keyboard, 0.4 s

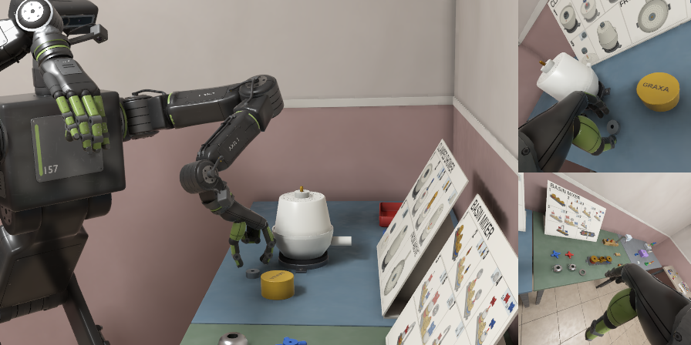R -298 211 1264, 0 100 0, 63 0 -78, 96, tips 15 -12 123, 21 106 124, 4 106 125, -13 107 122, -28 104 102. L -36 545 1592, 0 100 1, -93 0 -38, 42, tips 15 -20 124, 24 -76 125, 6 -77 125, -10 -40 65, -21 -39 59. Base. Camera 586, -1 22 98, 100 4 0

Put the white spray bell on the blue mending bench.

L> d6 r101 w4 e2 thumb 0 7 1 index 0 -1 1 middle 0 -2 1 ring 0 -1 1
